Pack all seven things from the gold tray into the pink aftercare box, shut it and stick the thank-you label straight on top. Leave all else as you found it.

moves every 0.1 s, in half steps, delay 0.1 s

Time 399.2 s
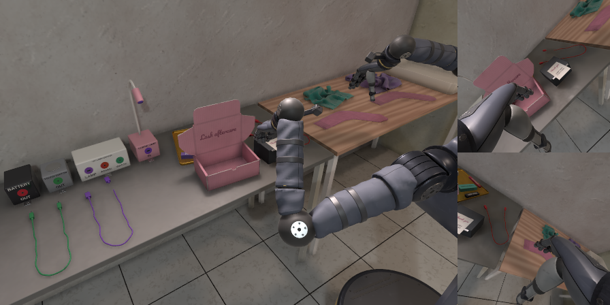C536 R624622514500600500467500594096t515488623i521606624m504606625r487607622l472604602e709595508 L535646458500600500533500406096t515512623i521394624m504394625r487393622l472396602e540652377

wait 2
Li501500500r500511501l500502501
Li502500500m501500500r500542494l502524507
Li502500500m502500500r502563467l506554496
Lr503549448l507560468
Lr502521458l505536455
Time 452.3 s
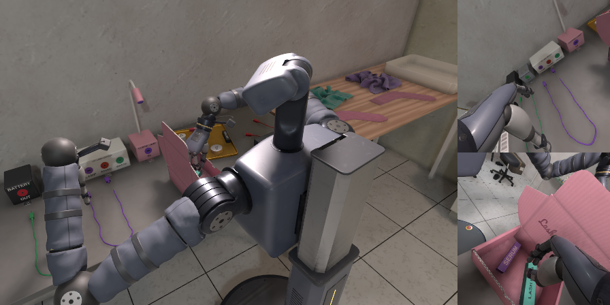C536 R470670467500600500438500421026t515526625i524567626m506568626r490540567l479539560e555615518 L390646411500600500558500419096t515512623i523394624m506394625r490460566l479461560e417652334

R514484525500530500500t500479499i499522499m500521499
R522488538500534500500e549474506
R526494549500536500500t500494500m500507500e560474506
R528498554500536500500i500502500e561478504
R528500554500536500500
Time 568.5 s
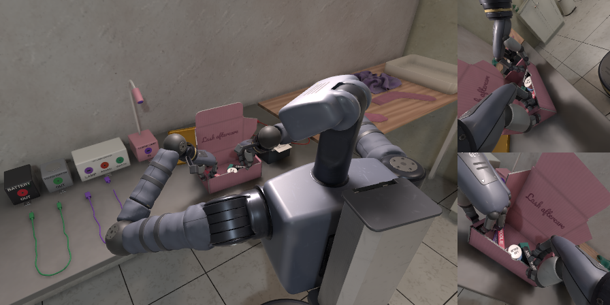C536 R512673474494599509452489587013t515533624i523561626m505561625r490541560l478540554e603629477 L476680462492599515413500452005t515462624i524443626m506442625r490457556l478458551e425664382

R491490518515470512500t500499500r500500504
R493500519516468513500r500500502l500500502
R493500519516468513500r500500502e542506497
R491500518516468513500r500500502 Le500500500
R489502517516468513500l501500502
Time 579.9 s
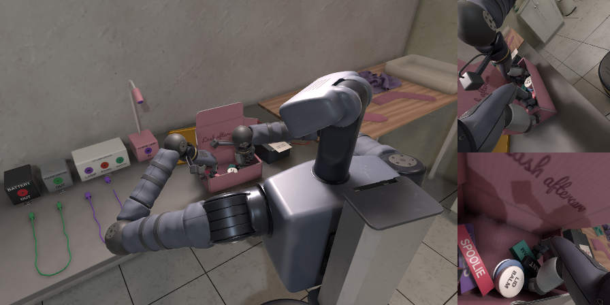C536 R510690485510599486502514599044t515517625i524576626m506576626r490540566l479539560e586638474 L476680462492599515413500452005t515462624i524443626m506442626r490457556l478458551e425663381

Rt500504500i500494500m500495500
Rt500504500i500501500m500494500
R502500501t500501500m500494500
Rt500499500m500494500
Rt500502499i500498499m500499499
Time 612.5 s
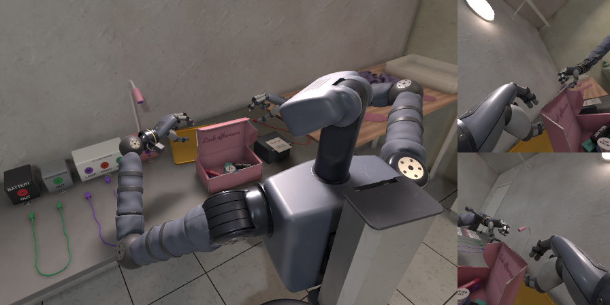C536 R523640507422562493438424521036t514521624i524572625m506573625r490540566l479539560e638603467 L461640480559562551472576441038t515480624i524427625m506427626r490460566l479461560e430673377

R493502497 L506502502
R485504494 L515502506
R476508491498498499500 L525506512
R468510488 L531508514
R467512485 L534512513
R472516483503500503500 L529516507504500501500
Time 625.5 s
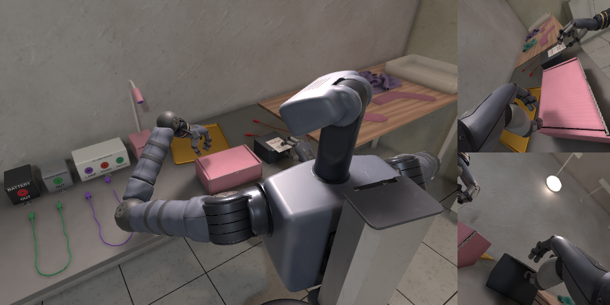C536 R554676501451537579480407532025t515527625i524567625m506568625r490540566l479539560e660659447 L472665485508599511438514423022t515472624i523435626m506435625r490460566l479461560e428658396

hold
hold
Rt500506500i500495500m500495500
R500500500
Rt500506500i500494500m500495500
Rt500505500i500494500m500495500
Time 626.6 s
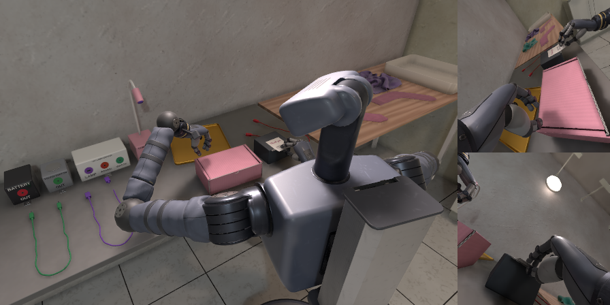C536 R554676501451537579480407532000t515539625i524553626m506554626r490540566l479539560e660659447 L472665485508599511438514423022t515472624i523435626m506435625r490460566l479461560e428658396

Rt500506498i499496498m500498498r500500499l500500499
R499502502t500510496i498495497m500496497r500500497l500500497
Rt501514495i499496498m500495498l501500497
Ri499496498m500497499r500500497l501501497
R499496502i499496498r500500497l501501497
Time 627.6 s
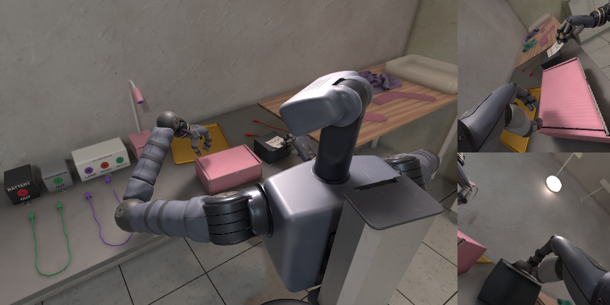C536 R553669502451537579480407532000t514540624i523550625m506553624r491540558l479540553e660655449 L472665485508599511438514423022t515472624i523435626m506435625r490460566l479461560e428658396

R468442488500502500500t502512496i500499499r499501498l500501499
R434466470500504500500e442524540
R408490460500506500500e408546550
R401498457500506500500i500499499r500502499l500501499e392554546
R401500455500506500500e385554537
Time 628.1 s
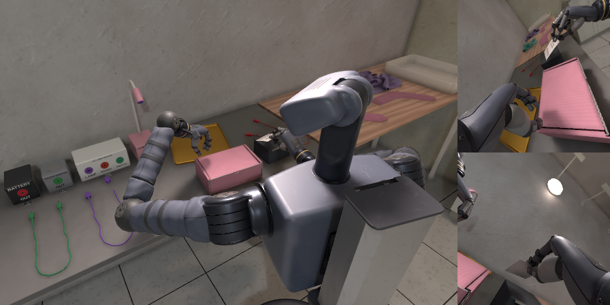C536 R536661495454538580482407533000t515540624i523550625m506552625r490541557l478541552e643662459 L472665485508599511438514423022t515472624i523435626m506435625r490460566l479461560e428658396

R402500453500506500500e380550526
R402500453500506500500e376544516
R401500455500506500500e375538507
R405500457500506500500e380532499
R413500460e392524490
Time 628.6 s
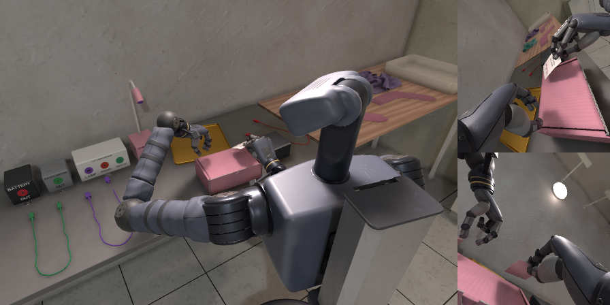C536 R510661483459538583483407534000t515540624i523550625m506552625r490543556l478542551e610674462 L472665485508599511438514423022t515472624i523435626m506435625r490460566l479461560e428658396

R431498467500502500500e414516488
R455500478500502500500e443508491
R476500489i500500499m500495497
R491500495
hold
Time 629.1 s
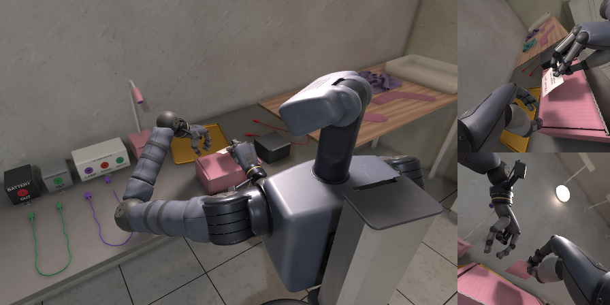C536 R498661477460538584484407534000t515540624i524550625m506552624r490543556l478542551e596676460 L472665485508599511438514423022t515472624i523435626m506435625r490460566l479461560e428658396

hold
hold
R502508501499502504500
R503516499496506509500
R501524496495508513500
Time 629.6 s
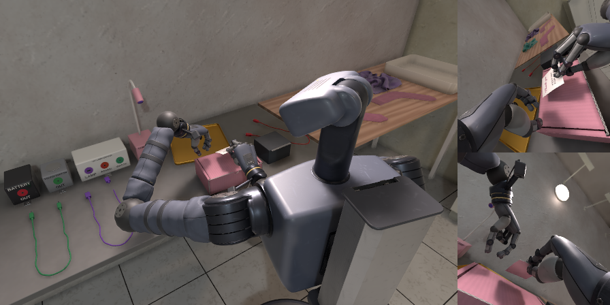C536 R499662477460538584487407536000t515540624i524550625m506552624r490543556l478542551e596678459 L472665485508599511438514423022t515472624i523435626m506435625r490460566l479461560e428658396

R502526494492506514500 L502500501
R501524496489504506500 L512500502497500501500
R503518499484502496500t502512496i500500499m499494497 L529502507494500504500
R502514501476502489500 L555506513488500508500
R502510501471500487500e491498501 L577508517485500511500
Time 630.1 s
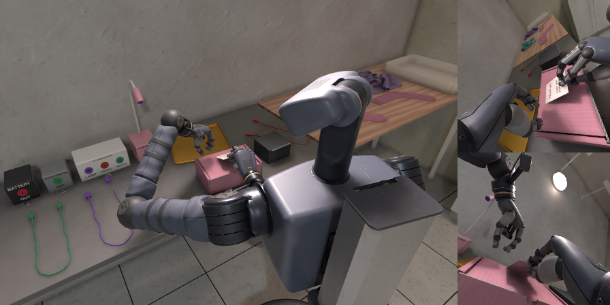C536 R499668477463548580491413548000t515540624i524550625m506552624r490543556l478542551e594682455 L478666486505600507438508422022t515472624i523435626m506435625r490460566l479461560e431658402

R499508502469500486500e489494502 L583512519484498513500
R499506502471500487500e487496501 L573518517485498511500
R500506500476500489500 L543528510491500507500
R500504500484500492500 L516536504
L503532499
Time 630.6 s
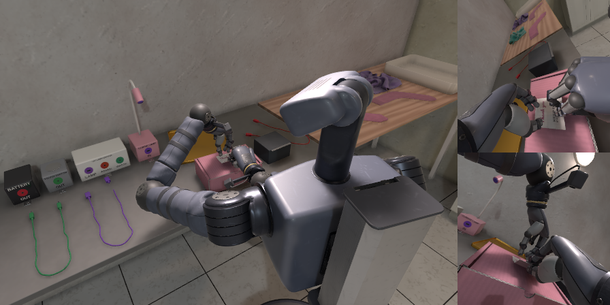C536 R499671476469569566482428567000t515540624i524550626m506552624r490543556l478542551e591681455 L492672489497600496438495422022t515472624i523435626m506435625r490460566l479461560e439658414

R498500499498500499500 L499524497
L500512500
hold
L498508499498500499500
Li501498500m501499501
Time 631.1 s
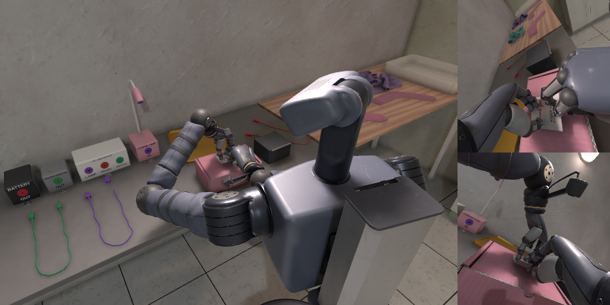C536 R499671476469569565482428567000t515540624i524550626m506552624r490543556l478542551e591681455 L492674489498600497438496422021t515472624i523436625m506435625r490460566l479461560e439659412

Rt502509497m500495497
R499500502t501503499m500498499
R499498504t500499500i500501500m500501500 Li500498501
Rt500498500i500503501m500503500 L501510498
R499498504t500497500i501506501m500504500 Lm500498501
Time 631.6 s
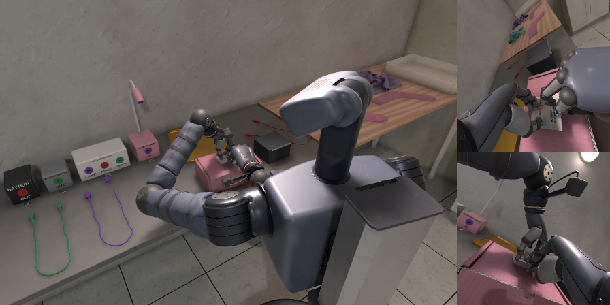C536 R499671477469569565482428567000t515538625i523550625m506553624r490543556l478542551e591681455 L492674489498600497438496422021t515472624i524435625m507436625r490460566l479461560e439659412

R498498506t500496500i501507501m500505500
R498498506t500488500i500515501m500511501r500500503l501498502 Li500497500
Rt501488499m500509501r500499504l501497503
Rt501490499i500508499r500498507l500499504 L498510499
Rt502494499i500504498l500499503 Li501497501m500497502
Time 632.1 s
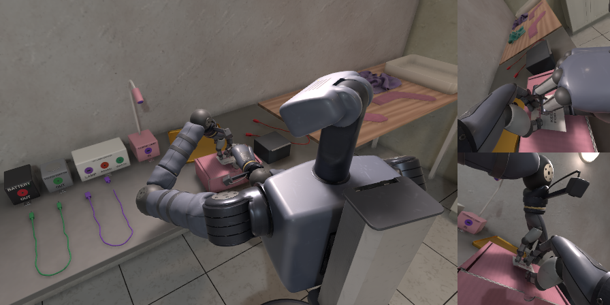C536 R499671477469569565482428567024t514526624i523564627m506565625r490541561l479539554e591681455 L492674489498600497438496422021t515472624i523435625m506436625r490460566l479461560e439659412

Rr500501503
R501498498t501498500r500500502l500500502
R501498496t501500500r500500502l500500502
R500498494 Lm500496502
R501500492t501501500r500499501l501500502
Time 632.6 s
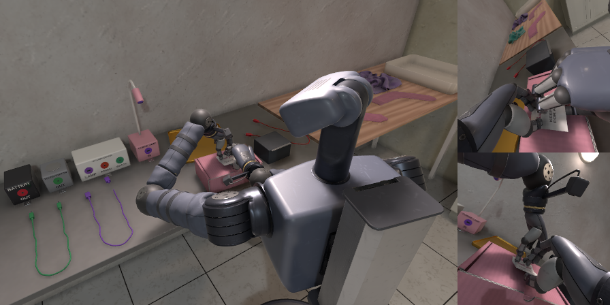C536 R499671477469569566482428567026t515524624i523566625m506565625r490541565l478539558e591681455 L492674489498600497438496422021t515472624i524435625m506436625r490460566l479461560e439659412

R504500491t500502501 Li501497501
R505500491t500504501
Rl500500501 Lm500496502
hold
Rt499501500 Li500498501
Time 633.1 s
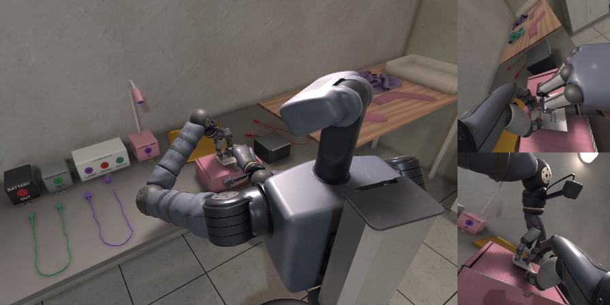C536 R500670475469569566482428567022t516528624i523566625m506565625r490540566l479539559e591681455 L492674489498600497438497422022t515472625i524434625m506435625r490460566l479461560e439659412

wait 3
R499502502
hold
hold
R501502496 L498512499503500497500
R505502491 L498512499509500493500
R508500486 L498510499509500493500m501495502
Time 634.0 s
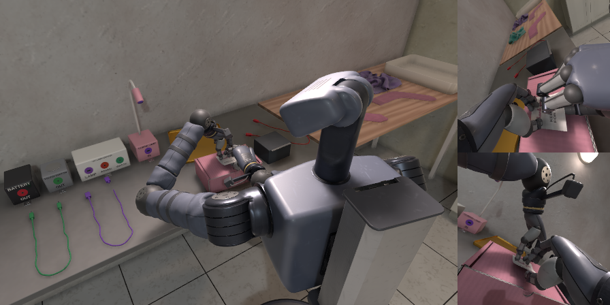C536 R500671475469569565482428567022t515528624i523566625m506565625r490540566l479539560e591682454 L492674489500600500438500422022t515472624i524435626m506435625r490460566l479461560e438661410

R510498480 L498508499507500494500i500499500
R514492480e500500500 L498502499504500495500i500501499
R518488481e503496503 L501494498501500498500i500502499m500499500
R521484491 L508486490495500502500m500501500
R523482501 L515482478491500507500m499503499
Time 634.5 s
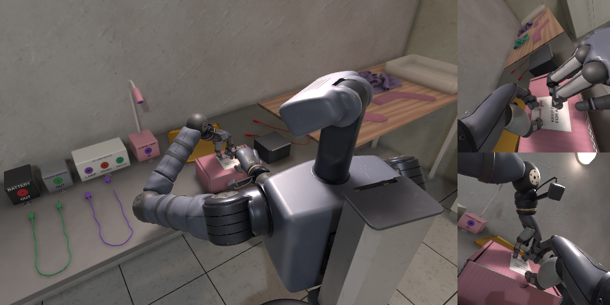C536 R504669470469569565482428567022t515528624i523566625m506565625r490540566l479539560e592682454 L492673488503600504438505422024t515472625i524434625m507431627r490460566l479461560e437661409

R530478516 L518492470490500509500
R536476529 L517508472491500507500m500502499
R536480540 L511518483494500504500
R533484547e546482520 L503520493497500503500
R531486548e547480518 L501514498500500500500
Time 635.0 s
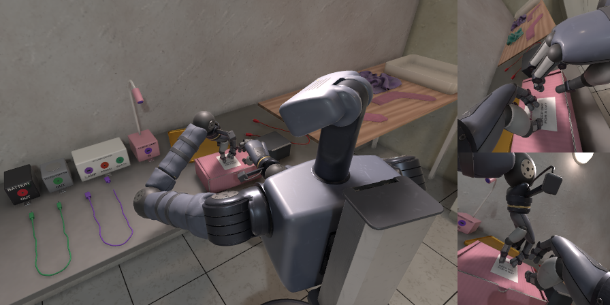C536 R512663476470569565481428567022t515528624i523566625m506565625r490540566l479539560e602679458 L496674482497600497438496422023t515472625i524435625m507434626r490460566l479461560e437660410

R531486548e546482514 L498510499503500497500
R531486548e547484512 L497508497510500491500
R532486551e547484512 L497506497513500488500
R532486551e546482509 L497498497
R531488548e542482508 L501492498
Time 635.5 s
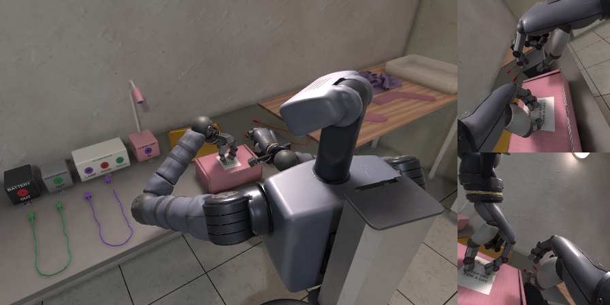C536 R520659490469569565481428567022t515528624i523566625m506565625r490540566l479539560e614674461 L495674482503600504438505422021t515471624i524435625m507434626r490460566l479461560e435663405

R525490540 L506484490495500502500
R518492526 L513482477491500507500
R508494512 L516494470490500509500
L515508472491500507500
L509518482494500504500
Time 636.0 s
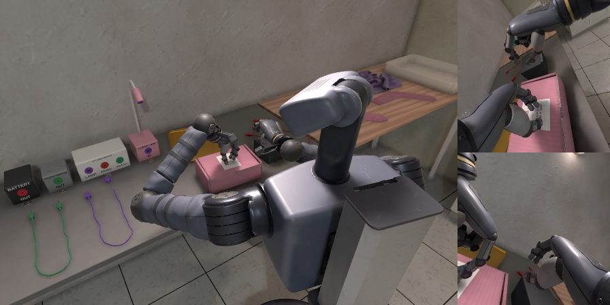C536 R525657497469569565482428567022t515528624i523566625m506565625r490540566l479539560e619672462 L498672477499600498438498422022t515471624i524435625m507434626r490460566l479461560e436661408

L504520495
L501516498
L498508499503500497500
L497508497509500493500
L497508497513500488500m500499501
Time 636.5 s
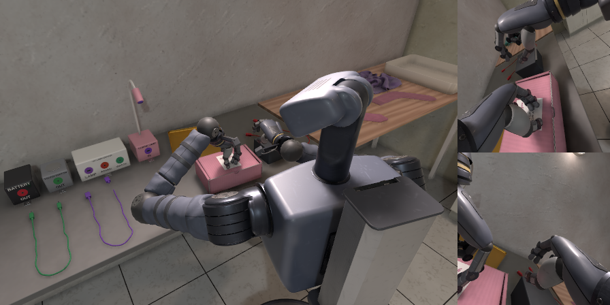C536 R525657497469569565482428567022t515528624i523566625m506565625r490540566l479539560e619672462 L499675476499600499438499421021t515471624i524435625m507435625r490460566l479461560e435663405

L497506497510500491500
hold
R501502503
hold
Rt500496500i500504500m500505500 L499506502t501506500i500496500m500496499
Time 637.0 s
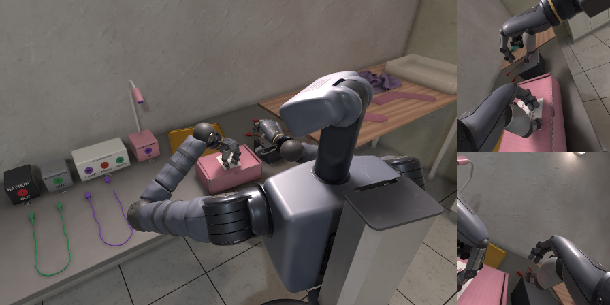C536 R525657497469569565482428567022t515528624i523566625m506565625r490540566l479539560e619672462 L499675475504600505438506422021t514471624i524435625m507434626r490460566l479461560e434664402

R503496503t500487500i500513500m500513500 L499496502t501517500i500487500m500488499
R509490505t500482500i500518500m500518500 L497480501t501526500i500482500m500482500
R516482508 L485456494503496499500
R521478508 L469440486505492498500t500506500
R517480507 L442444473508484495500t500498500
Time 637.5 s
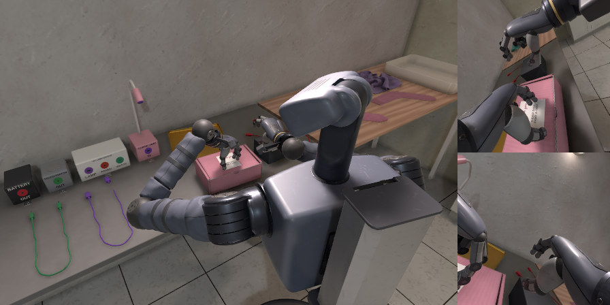C536 R528655499470569565482428567057t515511625i523583625m506583625r490540566l479539560e622670463 L497669474504600506440507420063t515495624i524417625m507416625r490460566l479461560e432661401

R511486504 L420454463512478492500
R504492501 L410462456514476492500t500498500
L410462456514476492500
L416464461511476494500
L427468467510478495500
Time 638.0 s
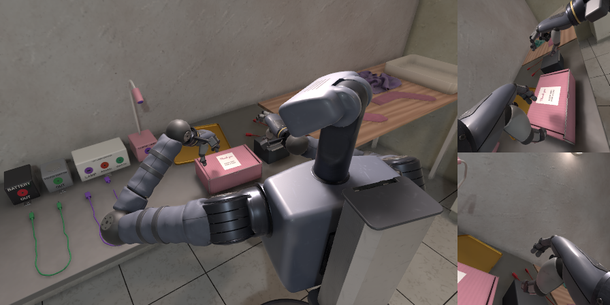C536 R529652499469569565481428567060t515509624i523584625m506584625r490540566l479539560e623669463 L475656465508598519458520412060t515491624i524416625m507416625r490460566l479461560e420653376

L449478476508486497500
L470486484503492497500
L485494494501496498500
hold
hold
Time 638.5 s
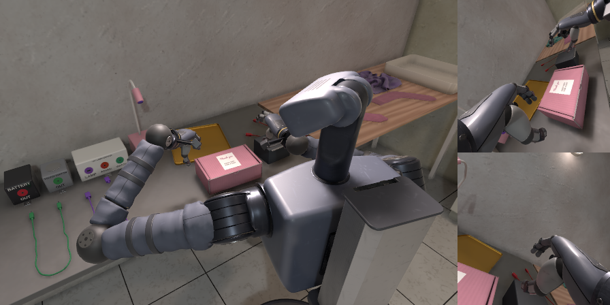C536 R530652499469569565482428567060t515509624i523584625m506584625r490540566l479539560e623669463 L465652460509597524468526409060t515491624i524416625m507416625r490460566l479461560e417648365

L500500500
hold
hold
hold
R501498498
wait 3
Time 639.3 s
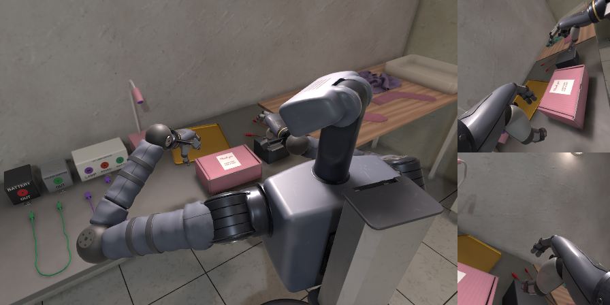C536 R530652499469569565482428567060t515509624i523584625m506584625r490540566l479539560e623669463 L465652460509597524468526409060t515491624i524416625m507416625r490460566l479461560e417648365

hold
hold
hold
hold
hold
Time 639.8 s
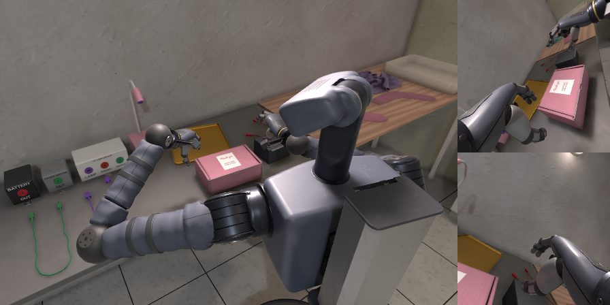C536 R530652499469569565482428567060t515509624i523584625m506584625r490540566l479539560e623669463 L465652460509597524468526409060t515491624i524416625m507416625r490460566l479461560e417648365

hold
hold
hold
hold
hold
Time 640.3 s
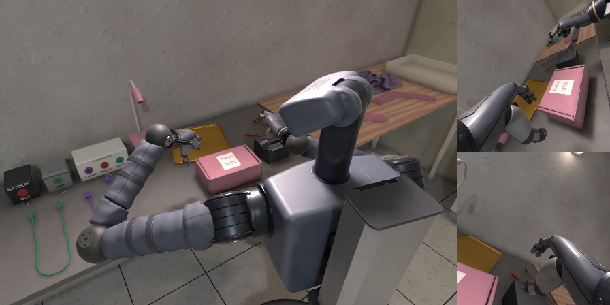C536 R530652499469569565482428567060t515509624i523584625m506584625r490540566l479539560e623669463 L465652460509597524468526409060t515491624i524416625m507416625r490460566l479461560e417648365

done
